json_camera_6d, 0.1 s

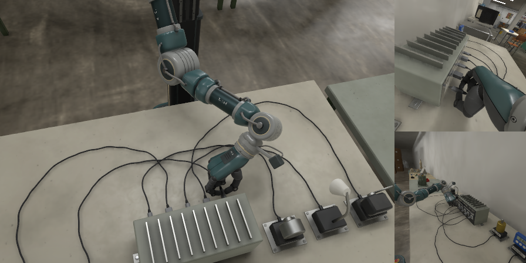R 66 171 804, -4 82 56, -96 13 -26, 3, tips 18 33 107, 18 57 109, 7 45 63, -10 43 56, -22 42 51. Base. Camera 807, 6 -54 -84
{"arm": {"position": [0.066, 0.171, 0.804], "rotation": [0.286, 0.551, -0.784, -0.957, 0.128, -0.259], "gripper": 0.003, "thumb": [0.018, 0.033, 0.107], "index": [0.018, 0.057, 0.109], "middle": [0.007, 0.045, 0.063], "ring": [-0.010, 0.043, 0.056], "little": [-0.022, 0.042, 0.051]}, "base": [0.000, 0.000, 0.000]}

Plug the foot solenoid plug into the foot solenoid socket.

{"arm": {"position": [0.067, 0.175, 0.802], "rotation": [0.290, 0.555, -0.780, -0.956, 0.133, -0.261], "gripper": 0.000, "thumb": [0.018, 0.038, 0.104], "index": [0.019, 0.051, 0.106], "middle": [0.007, 0.045, 0.063], "ring": [-0.010, 0.044, 0.056], "little": [-0.022, 0.042, 0.051]}, "base": [0.000, 0.000, 0.000]}
